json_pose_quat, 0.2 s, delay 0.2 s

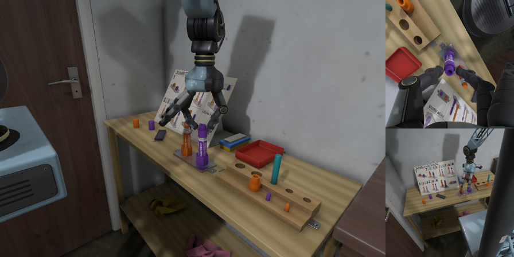R 584 -12 955, 0 0 -100, -75 66 0, 28, tips 0 -27 175, 30 124 158, 0 24 178, -30 125 157. Camera 134 -455 1179, 63 69 -36, 74 -67 1
{"arm": {"position": [0.584, -0.012, 0.955], "rotation": [0.001, 0.411, -0.911, 0.002], "gripper": 0.028, "thumb": [0.000, -0.027, 0.175], "index": [0.030, 0.124, 0.158], "middle": [0.000, 0.024, 0.178], "ring": [-0.030, 0.125, 0.157]}}

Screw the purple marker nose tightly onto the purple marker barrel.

{"arm": {"position": [0.585, -0.013, 0.954], "rotation": [0.001, 0.734, -0.679, 0.002], "thumb": [0.000, -0.026, 0.175], "index": [0.030, 0.124, 0.157]}}
